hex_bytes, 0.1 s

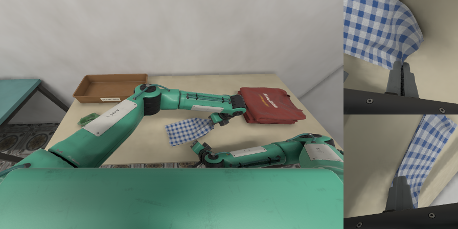R 133 637 238, -17 71 69, -71 -57 41, 0. L 235 587 341, -19 97 12, 93 14 35, 2. Base. Head 0 55. Camera 1486, 0 82 57, 100 0 0

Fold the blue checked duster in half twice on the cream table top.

813891890800800800FFF800800800800800800FFF800800800800800
